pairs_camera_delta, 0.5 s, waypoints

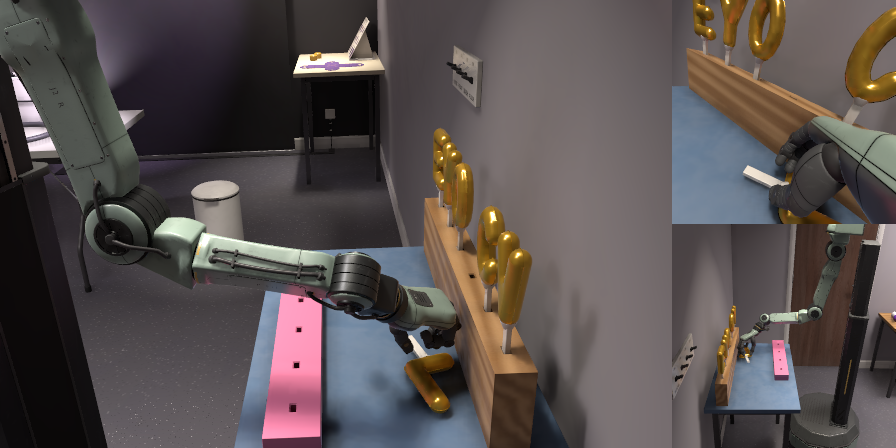R 150 206 1084, 6 73 68, 94 -27 20, 30, tips 19 32 149, 31 81 150, 8 81 150, -13 48 80. Base. Camera 670, -4 -92 -39

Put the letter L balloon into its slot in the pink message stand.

position x=+2 y=+22 z=+22 rotation rx=-0.6 ry=-0.1 rz=-0.1 grip=-20 thumb thumb_x=+0 thumb_y=+10 thumb_z=+0 index index_x=+0 index_y=-10 index_z=+0 middle middle_x=+0 middle_y=-12 middle_z=+0 ring ring_x=+0 ring_y=+0 ring_z=+0 | base forward=+0 left=+0 turn_left=+0.0
